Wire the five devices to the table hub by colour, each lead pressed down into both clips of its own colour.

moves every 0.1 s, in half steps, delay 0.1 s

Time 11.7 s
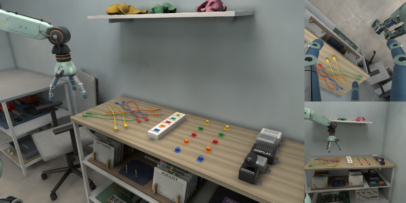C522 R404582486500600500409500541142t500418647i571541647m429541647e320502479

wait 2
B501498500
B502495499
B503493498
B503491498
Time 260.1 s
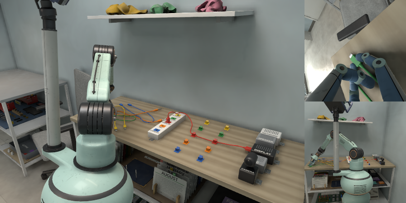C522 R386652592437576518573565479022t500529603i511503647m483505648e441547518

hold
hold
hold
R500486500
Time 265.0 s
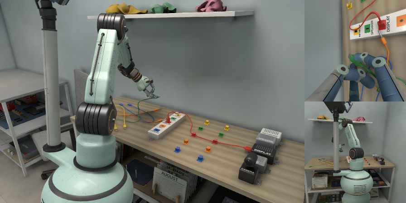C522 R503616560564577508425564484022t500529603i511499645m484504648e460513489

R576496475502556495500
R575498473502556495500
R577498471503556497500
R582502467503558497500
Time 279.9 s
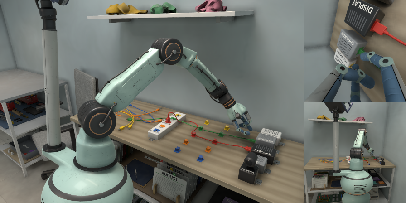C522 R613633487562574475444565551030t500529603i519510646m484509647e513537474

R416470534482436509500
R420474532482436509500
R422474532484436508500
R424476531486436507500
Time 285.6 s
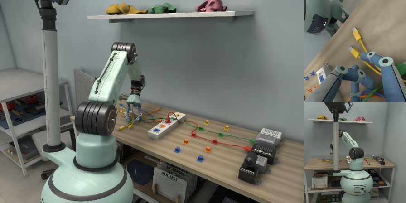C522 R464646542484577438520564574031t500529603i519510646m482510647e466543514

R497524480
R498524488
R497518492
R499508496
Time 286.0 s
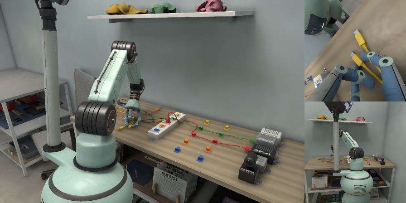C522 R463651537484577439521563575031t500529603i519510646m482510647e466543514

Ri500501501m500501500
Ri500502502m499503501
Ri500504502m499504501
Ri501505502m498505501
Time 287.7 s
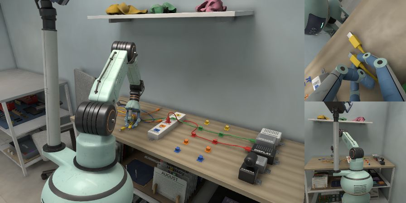C522 R463651537484577439521563575023t500529603i513506648m486506647e466543514

R500466500
R499468498
R500480500
hold
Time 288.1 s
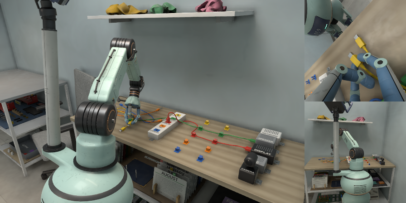C522 R463645537484578439521563575023t500529603i513506648m486507648e465539512

hold
hold
Ri491496496m509496498
Ri483492489m518491488
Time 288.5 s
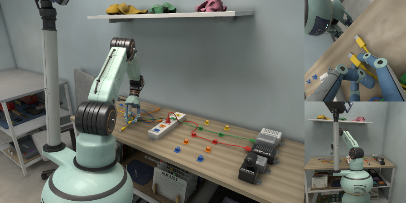C522 R463644537484577439521563575023t500529603i513506648m486507648e465538511

hold
Ri483496491m518495490
Ri483500492m516499492
Rm516500493
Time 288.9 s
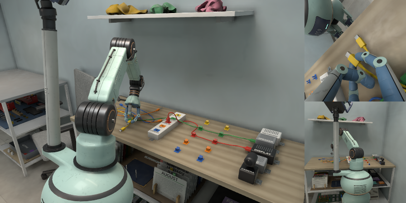C522 R463644537484577439521563575021t500529603i513500646m487501645e465539511

hold
hold
hold
B500498500
B501492500
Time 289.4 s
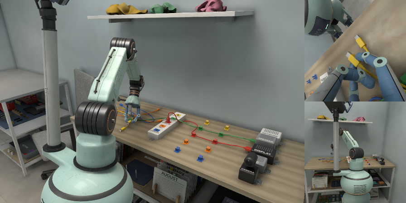C522 R463644537484577439521563575021t500529603i513501646m487502645e465539511

B501484500
B501477500
B502472501
B502470501
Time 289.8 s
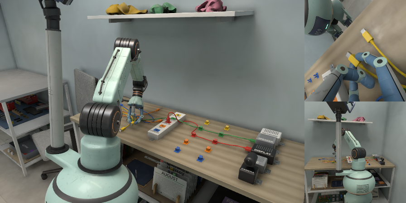C522 R469644533484577439521563575021t500529603i513501646m487502645e470539508

B502471501
B502475500
B501481500
B501489500
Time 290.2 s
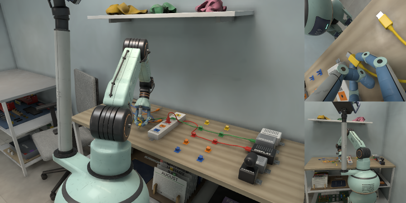C522 R479644526484577439520563575021t500529603i513501646m487502646e481539501

hold
R496500501500500500500
hold
hold
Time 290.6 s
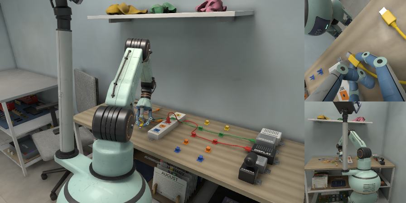C522 R480644525484577439520563575021t500529603i513501646m487502646e483538500

R502500499
hold
hold
R503472501500498500500
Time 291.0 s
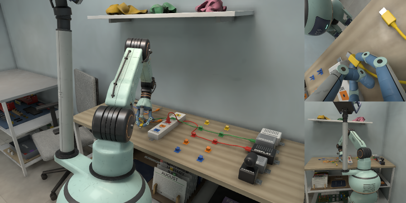C522 R480644525484577439520563575021t500529603i513501646m487502646e483538500

R507444502500494500500
R515424505497484499500
R525416510497474499500
R543414519497468499500
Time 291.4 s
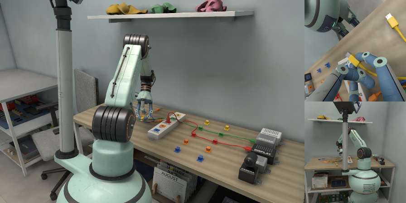C522 R483631526489577437514564576021t500529603i513501646m487502646e482534496

R562422525495462498500
R578442534495458498500
R587464543495456498500
R595482547493454498500
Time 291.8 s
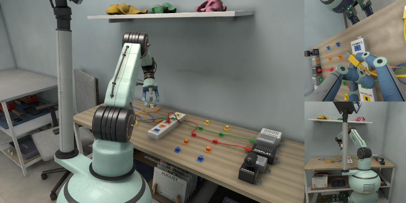C522 R498616532508576435492565575021t500529603i513501646m487502646e482532495

R596496549493454498500
R596502551495452498500
R598502550497452497500
R600502549497454497500
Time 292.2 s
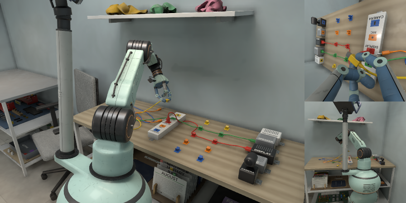C522 R520615543531573439468568566021t500529603i513501646m487502646e485540501

R601504551497456497500
R598506548497460497500
R596508544497462497500
R590518532499472496500
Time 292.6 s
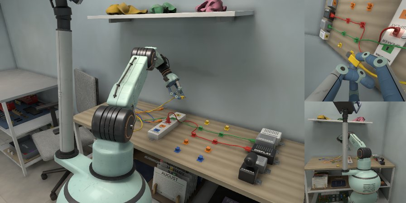C522 R541615554549571449451570551021t500529603i513502646m487502646e489549504

R576532518499482498500
R565544503
R556552491
R550560480
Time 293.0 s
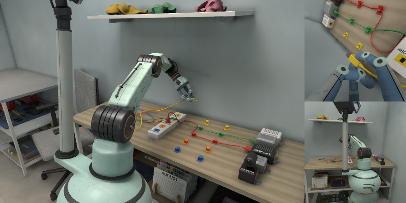C522 R558622557554570454446571545021t500529603i513502646m487502646e495558506

R540562475
R532556476
R527544480
R515524488
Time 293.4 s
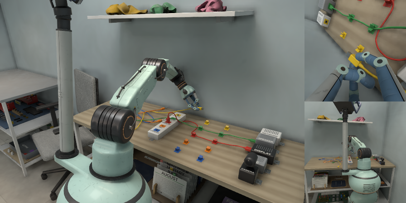C522 R566635552555570455446571545021t500529603i513502646m487502646e500562505

hold
R500500500
hold
R503502497
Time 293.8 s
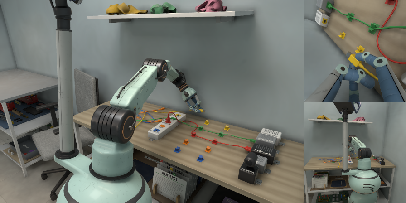C522 R567636551555570455446571545021t500529603i513502646m487502646e502563505

R518510485500498500500
R535520473503498501500
R549530464503498503500
R556532459
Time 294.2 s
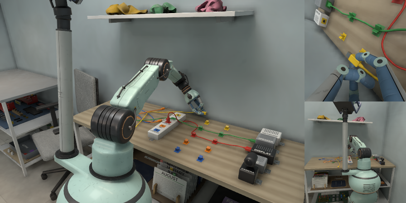C522 R572640547555571456445570545021t500529603i513502646m487502646e504562503

R552532462501498504500
R544528468
R530528477
R518528485
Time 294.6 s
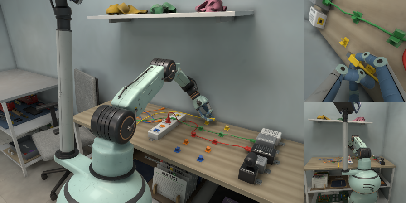C522 R583646540554573457443569545021t500529603i513502646m487502646e510562500

R508524493
R500518500
R495514504
R493512505
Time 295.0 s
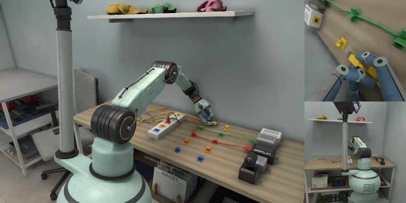C522 R584651539554573457443569545021t500529603i513502646m487502646e512565500

R491510505
R491510505
R495508504
hold
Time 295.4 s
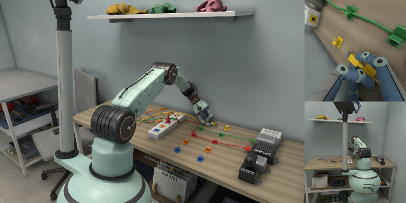C522 R583653540554573457443569545021t500529603i513501646m487501645e511566501

hold
hold
R510502492499498496500
R524498483495496493500
R534488475
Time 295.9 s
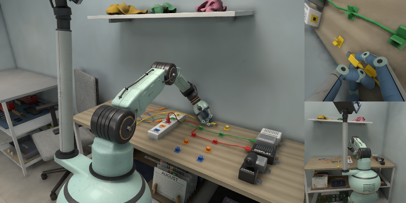C522 R584653539556571457444570544021t500529601i513501645m487501645e511566501

R540480469t500495500
R542476468
R541478471t500499499
R545484465t500502502i483499492
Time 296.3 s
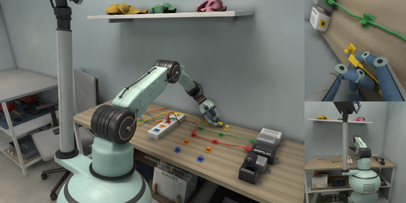C522 R593649533557570457445571543019t500526599i513501646m487502645e515563498

R553490458
R555494457t500501502
R552498460499500498500
R541508471
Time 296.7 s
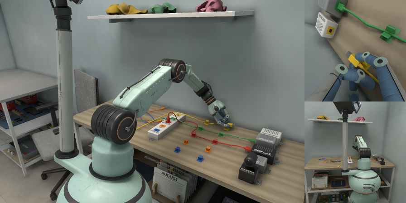C522 R604647524557570457445571543021t500528602i513501646m487502645e520561493

R527520480
R512522492
R500518500
R495514504
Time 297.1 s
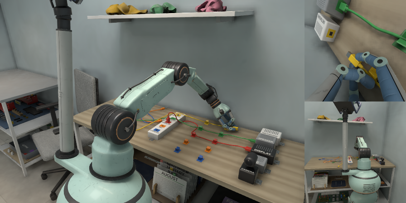C522 R609651520557570456445572543021t500528602i513501646m487502645e524564491

R493512505
R491512505
R491512505
R495510504
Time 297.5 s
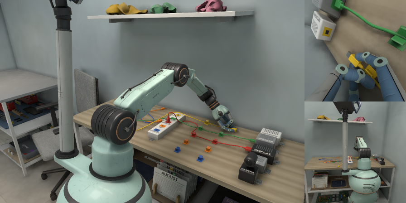C522 R607653521557570457445572543021t500528602i513501645m487501645e523565492

Rt500500501
Rt500500499i483501493
Rt500499495
R500504500t500497497
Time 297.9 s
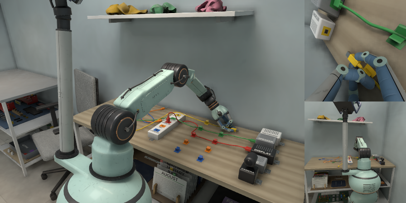C522 R607654522557569457445572543020t500528601i513500645m487500645e523566492

R510500492499500503500t500498496
R522494484499500504500t500500501
R535488473501498508500
R543484466504498511500
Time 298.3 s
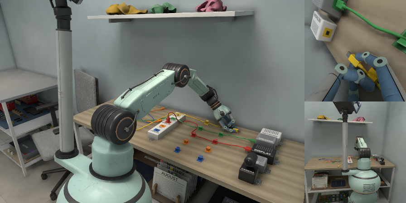C522 R610653519556571457443571542019t500526598i513501646m487501645e524566491

R552484460504498511500
R556486459501498510500
R551488463501500508500
R541492471502500506500
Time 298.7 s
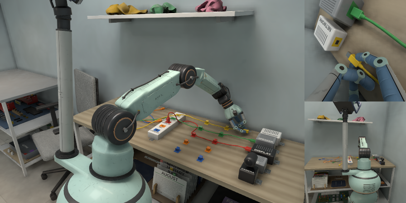C522 R621650511550576459437565543020t500527599i513501646m487502646e530565485

R523496481
hold
R500498500
hold
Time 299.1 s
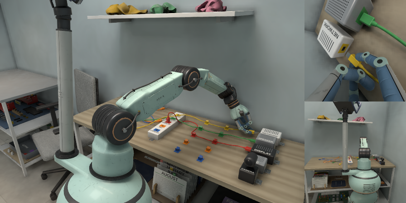C522 R625649508549577459436563544020t500527599i513501646m487502646e533567482

hold
R505500496501498502500
R510500492501498504500
R511500490
R511502490
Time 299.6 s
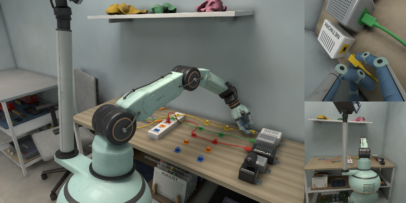C522 R626649507548578460435562543020t500527599i513501646m487502646e534567482

R510500492
R509500495
R508500493
R510500492
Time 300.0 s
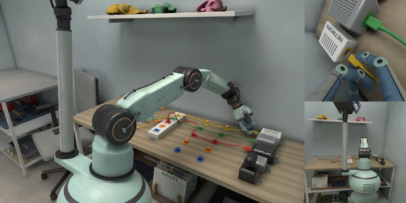C522 R629649505548578460434562543020t500527599i513501646m487502646e535568481

R507500495
hold
hold
R503500497
R505500496
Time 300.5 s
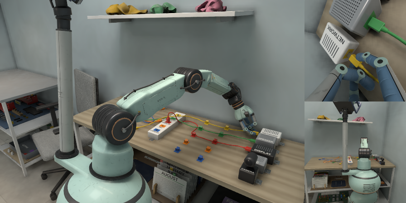C522 R630649504548578460434562543020t500527599i513503646m487503646e536569480

R507500495
R506500494
R508500493
R508500493
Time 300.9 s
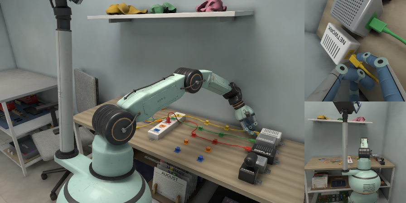C522 R630649504548578460434562543020t500527599i513503646m487503646e536569480

R508500493
R508500493
R510500492
R509500490
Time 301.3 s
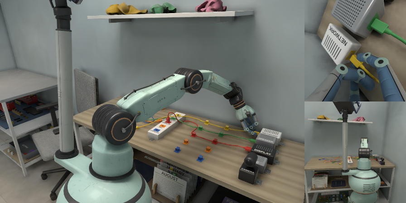C522 R631648504548579460434562543021t500527599i513505646m487505646e537569480

hold
R508500493
hold
hold
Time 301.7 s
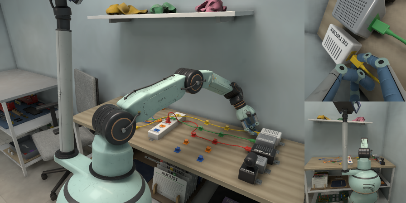C522 R631648503548579461434562543021t500527599i513506646m487506646e537569479

hold
R507502491500498500500
R507502489500496500500
R507500489500496500500
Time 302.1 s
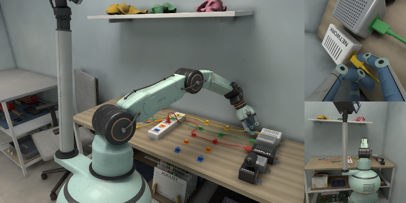C522 R632648503548579461434561543021t500527599i513506646m487506646e537569479

R507502489498496501500
R507502489
R509502488
R509502490499502498500
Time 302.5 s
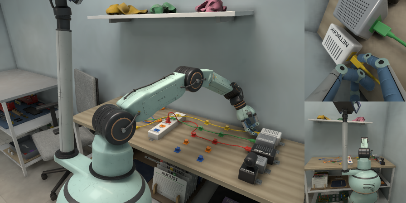C522 R632648503548579462432561541022t500527599i512507646m486506646e537567479

R510502492499504498500
R513502493500504500500
R513502493500504500500
R513502493
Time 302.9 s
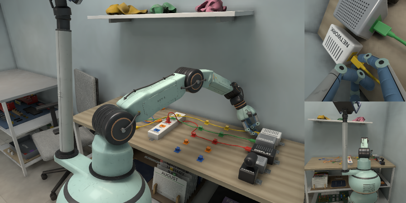C522 R632648503548579462433561542022t500527599i512507646m486507646e537569479

hold
R511502494
hold
R508502493
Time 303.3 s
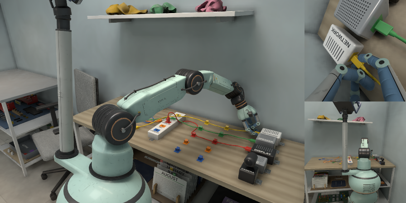C522 R633648503547579461434561543022t500527599i513508647m487507646e537570479

hold
R506502492
hold
R506502492
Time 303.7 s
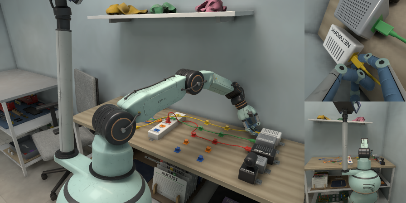C522 R633648503547579461434561543022t500527599i513508647m486507646e537570479

hold
hold
R504502494
R502504495
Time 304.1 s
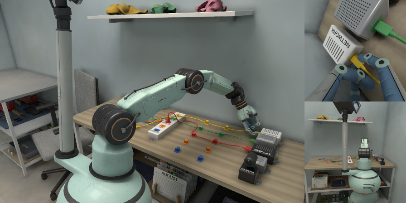C522 R633648503548579461434561543022t500527599i513508646m486507646e537569479

R501504497
R499504498
hold
hold
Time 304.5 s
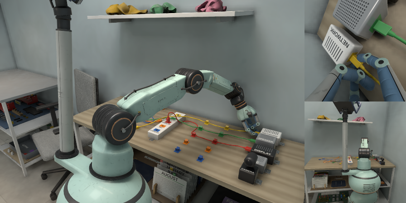C522 R632649503548579461434561543021t500527599i512506646m486505646e537569479

hold
Rt500501503i502502499m498502499
Rt500501502i511506499m490506500
Ri510506498m489507499
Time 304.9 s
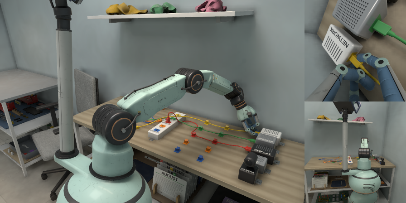C522 R632649503548579461434561543022t500527600i513505646m485504646e537569479

Ri510506499m488507499
Rt500500501i501502501m499502501
Ri497500502m505500501
Rm507499501
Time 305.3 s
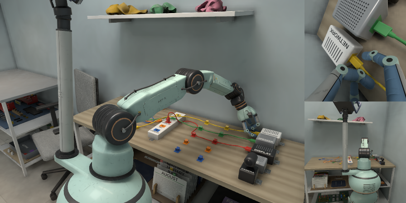C522 R632649502548579461434561543039t500528601i523512645m474512645e537569479

Ri497499501
Rm503499500
hold
hold
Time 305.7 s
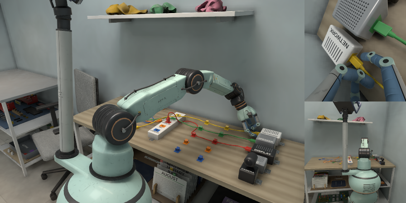C522 R632649502548579461434561543032t500528602i519511647m481510646e537569479

R500474500
R498446501500502500500
R484432503502504499500
R467432509504508501500
